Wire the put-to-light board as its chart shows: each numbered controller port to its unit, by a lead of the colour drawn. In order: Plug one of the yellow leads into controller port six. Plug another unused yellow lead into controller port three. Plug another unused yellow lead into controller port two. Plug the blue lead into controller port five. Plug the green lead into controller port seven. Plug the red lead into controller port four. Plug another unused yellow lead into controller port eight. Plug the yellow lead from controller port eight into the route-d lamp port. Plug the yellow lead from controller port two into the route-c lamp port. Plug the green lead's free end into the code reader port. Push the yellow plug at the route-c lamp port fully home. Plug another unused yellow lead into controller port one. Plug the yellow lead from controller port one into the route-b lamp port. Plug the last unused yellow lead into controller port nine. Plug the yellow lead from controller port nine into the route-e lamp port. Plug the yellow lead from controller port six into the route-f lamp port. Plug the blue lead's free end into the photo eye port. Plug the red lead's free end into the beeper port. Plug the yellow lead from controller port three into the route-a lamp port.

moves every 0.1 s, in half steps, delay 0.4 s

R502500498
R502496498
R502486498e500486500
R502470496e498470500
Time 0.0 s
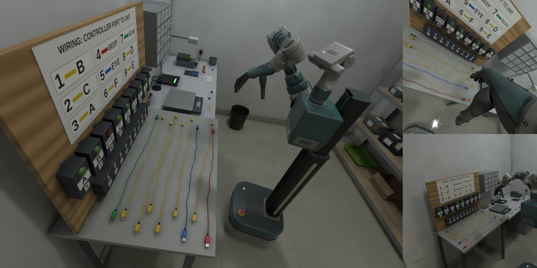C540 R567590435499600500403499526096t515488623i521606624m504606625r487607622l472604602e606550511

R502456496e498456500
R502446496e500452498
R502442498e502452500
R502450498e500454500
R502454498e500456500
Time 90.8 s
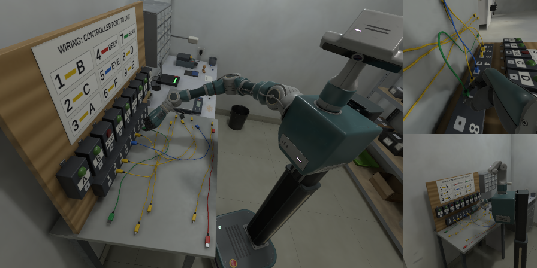C540 R448672453427568507491501400004t516534624i516560625m507545562r490543556l478542551e558607484

hold
hold
R496498502
hold
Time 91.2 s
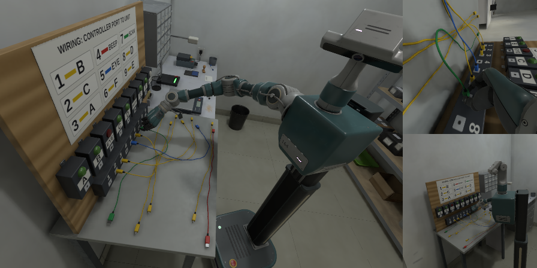C540 R446672453427568507491500400004t516534624i516560625m507545562r490543556l478542551e557609483

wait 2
R496498502t500520493i503479492
R494498502t500523491i504476490
R492498502
R492498502t501523491
R494498502
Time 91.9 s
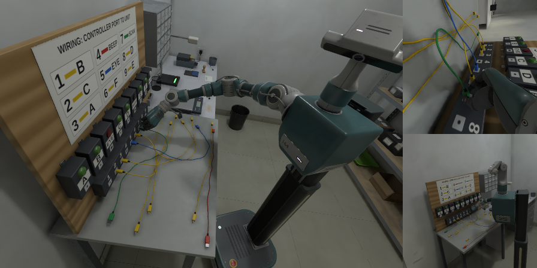C540 R446672453427568506492500400004t517534624i516560625m507545562r490543556l478542551e557609483

R492498502
hold
hold
hold
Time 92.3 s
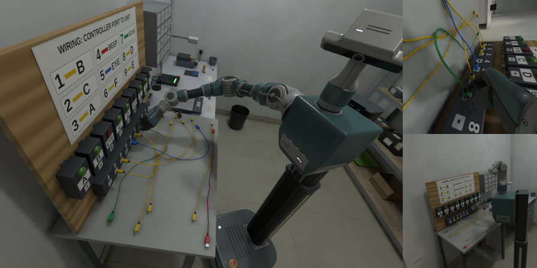C540 R445672454427568506492500400003t516534624i518560626m507545562r490543556l478542551e556609482

R492498502t501528487i503470485
R490498503t502530487i503469484
R488498503i504468484
Ri505469484
hold
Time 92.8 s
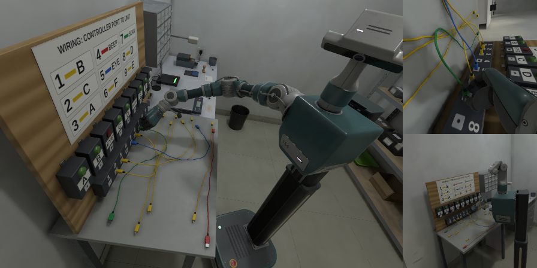C540 R445672454427568506492500400003t517535624i518560626m507545562r490543556l478542551e556610482

hold
R496498502500500502500t501516494i503483494
R502496500500500500500t500501500i500500501
R504498498t500499500i500501500
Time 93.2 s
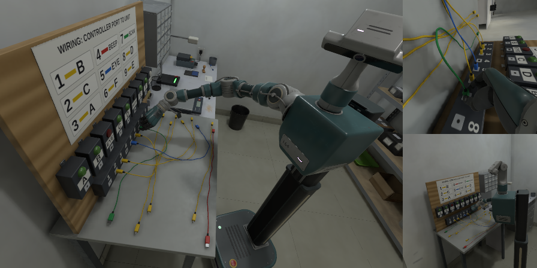C540 R444672453428569506492500400003t517535624i516560625m507545562r490543556l478542551e555610482

Rt500498500i499501500
R510500495500500506500t500498500i500501499
R516502495501500512500t500498500i500502500
R524506495501500516500t500497499i500503499
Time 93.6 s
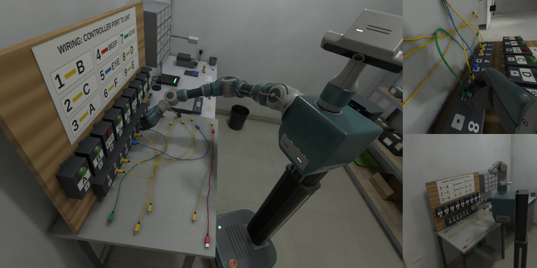C540 R445671453428569506492500400005t517533625i516562626m507545562r490543556l478542551e556609482

R524506495501500516500
R522506495501500516500t499498500i499501500m500499504r500499502l500499502e530526502
R518504495501500514500m500498507r500500504l500499503e530530498
R514502497m500498508r500499504e520524497
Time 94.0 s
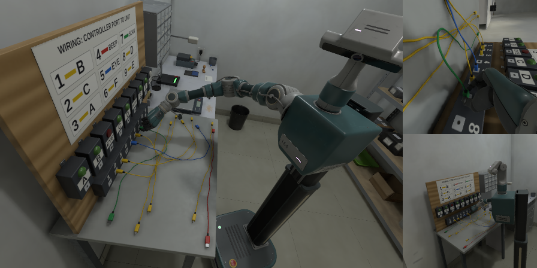C540 R446672453424565506492500400008t517531624i516563626m507545562r490543556l478542551e558609483

Rt499500500m500500504r500497505l501498505
Rm500500502r500497504l501499504
Rt499500500m500500502r500498504l501499504
Rt499502500i500497500m500501504r500500504l500500503
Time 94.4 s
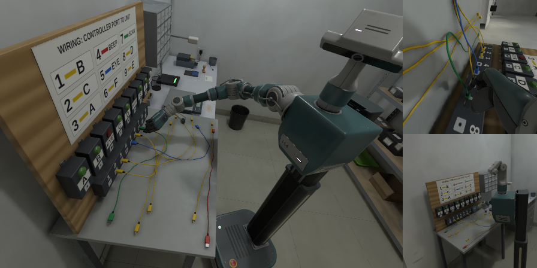C540 R450673453418557507492500400011t516528624i515565626m507543569r490543559l478541554e565614484

Rt499504500i500494500
R502496498t500504500l500500501
Rt500504500i500494500
Rt500504500
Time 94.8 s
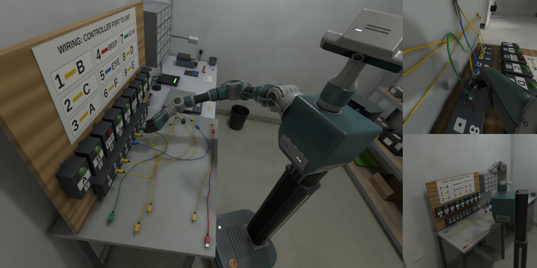C540 R450673453418557507492500400010t515529624i515565626m507543572r490540565l479539559e565614484

Rt500504500
Rt500503499i501495498
R500498500t500506498i501492497m500500498r500501498l500500498e502516494
R496496500t500507498i501491497m500500497r500500497e501522490
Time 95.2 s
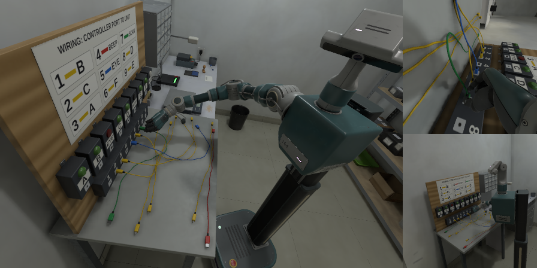C540 R450673453418557507492500400003t515533624i516558626m507544574r490540566l479539560e565614484

R494496502502500502500i501492498l501500497e498516492
R492496504t500508498i501492498m500500497r500500497e494506494
Rt500509497i501491497m500500497r500500497l501501498
R490496505t501511497i502490497m500500497r500500497l500500498
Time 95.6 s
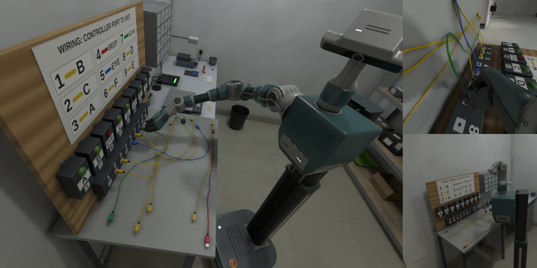C540 R450673453418557506492500400000t516535624i516554625m507544572r490540565l478539558e566616484

Rt501512496i502489496m500500497l500500498
Rt500513496i502488495m500500497r500501498l500500498
Rt500512496i501489496m500500497r500501497l500501498
Rt500509497i501492497m500500497l500501498
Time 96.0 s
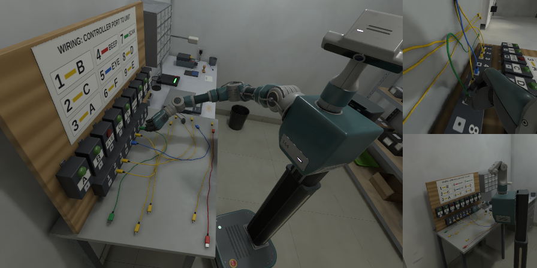C540 R450673453418557506493500400000t516536624i517553625m507544569r490540561l479540556e565616483

Rr499501498
R488496503t501518494i503483493m499500500l500501499
R484496503t501519493i503482492m500500501
R482494505t501521492r500501500
R480494505t501522492i502481491
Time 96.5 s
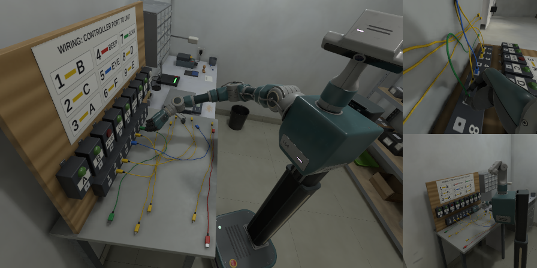C540 R450673453418557506493500400000t516535624i517552625m507544565r491541558l479540553e565616483

R480496505t500523491i501480490
Rt501524490i503478489
Rt502525490i504477489m500500499
Rt502526489i504476487r500500499
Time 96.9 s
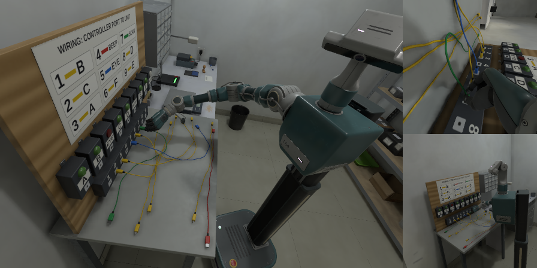C540 R449673453418557506493500400000t517536624i518552625m507544565r490542558l478541552e565616483

Rt502527489i505475487
Rt502528488i505473486m500501499r500501499l500500499
R486496505500502502500
R494496500t501519492i503483491m500500502r500500501l501499501
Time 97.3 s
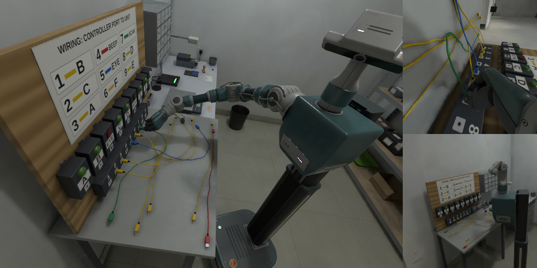C540 R449673453418557506493500400000t516536624i517552625m507544564r490542557l478541552e564617483

R500498498500500500500t500501498i500502498m500499507r500500504l501499504
R502498498t499489500i498516500m499500507r500496506l501498507
Rt499486501i497518501m499500506r500498507
Rt499485501i498517501m500499504l500499504
R506496498t499492500i499506500m500499503r500501503
R514484497t500499500r500500502l500500501
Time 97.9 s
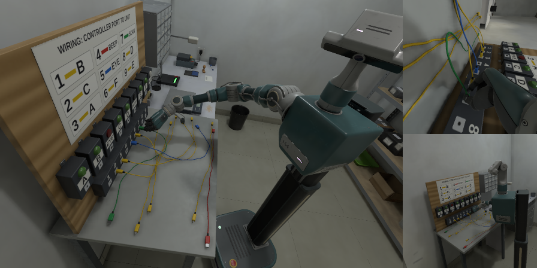C540 R449673453418558506493500400000t516536623i517554624m507544568r490542559l479540554e564616483

R526470499i500498500m500500501
R542456500500502498500
R556452501498506496500e542446534
R564464505496510492500e550454529
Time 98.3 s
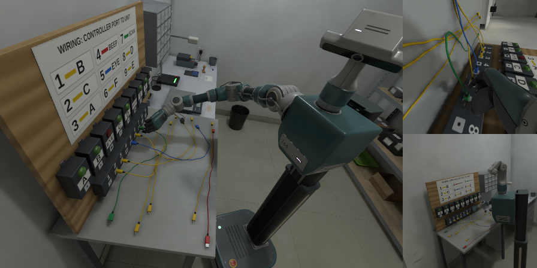C540 R448673453418557506493500400020t515522624i515572625m506543573r490540565l479539559e565616483

R569484512495516488500e553466523
R563496517495516484500e549472517
R555500517493514482500e537478512
R545502516493510482500e528482509
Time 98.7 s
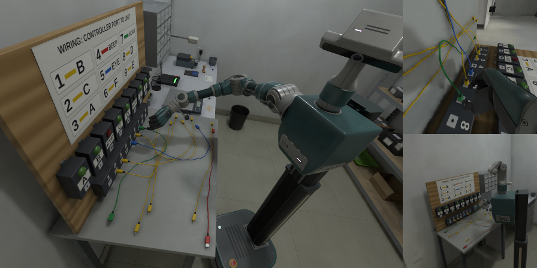C540 R457664453419559508490499401018t515524624i515570625m506543574r490540566l479539559e573604491

R535502510495508486500e520490505
R520498505499504490500
R510498501500502496500
hold
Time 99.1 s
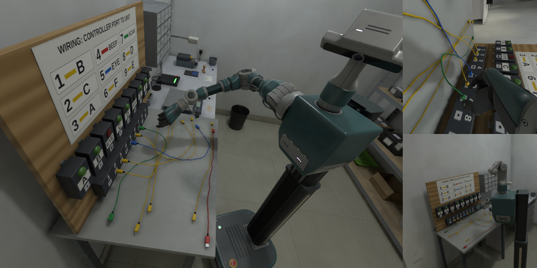C540 R469664457427568513480496402018t515524624i515570625m506543574r490540566l479539559e581599494

hold
hold
hold
R508502498
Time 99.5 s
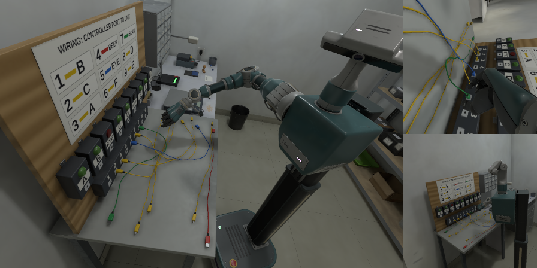C540 R473664459432572514477496403018t515524624i515570625m506543574r490540566l479539559e583597494

R516506497500500498500e512512499
R526512497500502496500e524518499
R534516496500504494500e530526496
R544522494500504492500e536532494
R550526495500504492500e546534494
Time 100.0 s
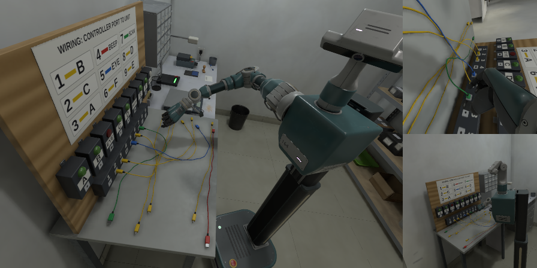C540 R474665459432572514477496403018t515524624i515570625m506543574r490540566l479539559e583597494

R556528495499506490500e552540489
R560530497499510490500e559544485
R562528499501514490500e565544481
R564528501503516490500e569544476
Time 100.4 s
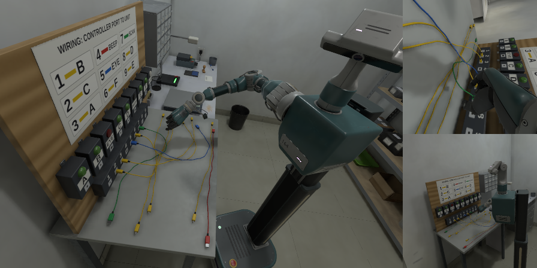C540 R481669458435575515474497403018t515524624i515570625m506543574r490540566l479539559e588601494

R564526503504518492500e571544472
R562524505506522494500e572544466
R561520509508526494500e572540462
R559514513508530496500e572538456
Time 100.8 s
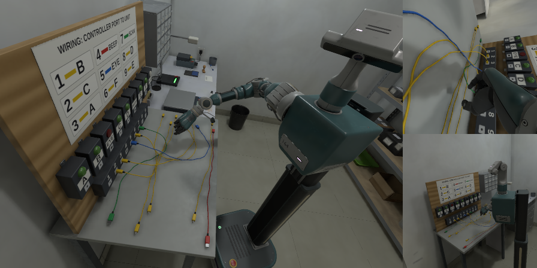C540 R495676459443580521465500406018t515524624i515570625m506543574r490540566l479539559e604611490

R555508517508534498500e570536454
R551502521508536500500e567532450
R549496523510538501500e563528449
R545492526510538503500e559524447
